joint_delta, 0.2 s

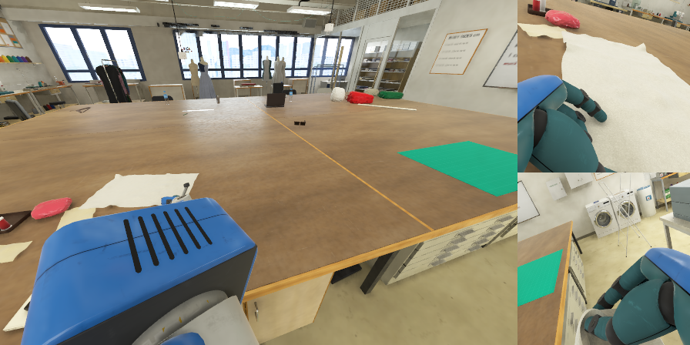R joints 53 36 -4 116 25 -97 100, 648 -190 1252, 65 59 -48, 67 -74 -1, 0, tips 17 40 124, 17 55 125, 6 45 63. L joints -19 50 29 53 -13 -51 158, 139 932 788, 35 76 -56, 91 -42 0, 46, tips 20 -6 124, 19 -91 125, 6 -44 74. Torso joints 597. Base. Head 55 32. Camera 102 68 1410, 48 70 -53, 82 -57 0

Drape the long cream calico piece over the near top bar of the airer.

R506498494498496497502500t500512495i502485494m500500500 L515500495470507517496489t495489500i496512500m500500499 B500500500
